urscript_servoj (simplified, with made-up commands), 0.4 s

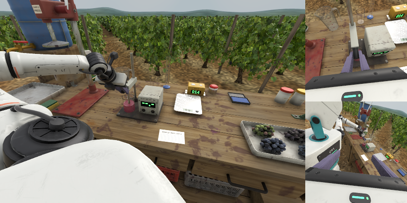R joints 87 41 -32 99 -44 89 -28, 330 -73 472, -22 87 -44, 95 29 9, 128. L joints 67 130 -76 120 -109 49 50, 291 672 165, 46 46 -76, 71 -71 1, 21. Torso joints 360. Camera 115 76 498, 42 72 -55, 86 -51 0
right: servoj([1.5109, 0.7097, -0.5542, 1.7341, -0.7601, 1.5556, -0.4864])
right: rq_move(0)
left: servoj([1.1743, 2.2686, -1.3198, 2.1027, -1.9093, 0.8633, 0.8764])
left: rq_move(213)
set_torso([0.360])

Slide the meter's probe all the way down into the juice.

right: servoj([1.5137, 0.7053, -0.5576, 1.7312, -0.7628, 1.5551, -0.4855])
left: servoj([1.1694, 2.2503, -1.3496, 2.0904, -1.9291, 0.8472, 0.8904])
left: rq_move(255)
